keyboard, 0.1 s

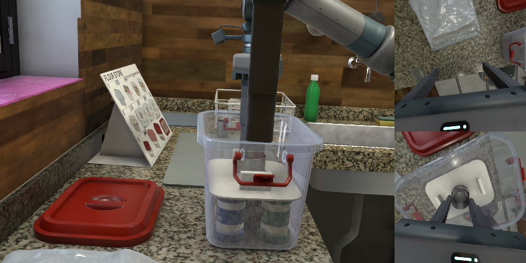R 121 203 840, 0 100 0, 54 0 84, 49. L 69 82 444, 0 100 0, 14 0 99, 128. Base. Camera 392, 1 23 97, 100 -4 0

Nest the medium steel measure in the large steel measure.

R> d1 f7 x10
